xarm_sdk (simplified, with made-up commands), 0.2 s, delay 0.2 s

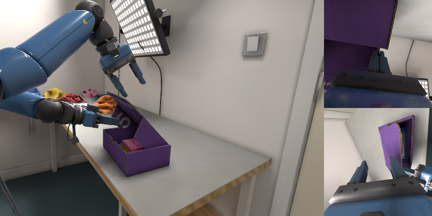R 486 -27 251, 56 -3 -82, -82 4 -57, 62. L 475 97 104, 97 -1 -25, 2 100 1, 6. Base. Camera 238 -578 311, 54 82 -20, 84 -54 7
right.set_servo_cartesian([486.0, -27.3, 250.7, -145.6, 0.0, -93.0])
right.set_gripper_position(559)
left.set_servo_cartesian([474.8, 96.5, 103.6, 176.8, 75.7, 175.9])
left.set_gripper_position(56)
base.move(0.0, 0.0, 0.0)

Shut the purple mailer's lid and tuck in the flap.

right.set_servo_cartesian([463.6, -3.9, 212.5, -151.8, -0.1, -90.3])
left.set_servo_cartesian([475.0, 96.6, 103.2, 176.9, 75.6, 176.0])
left.set_gripper_position(4)
base.move(0.2, 0.0, 0.0)
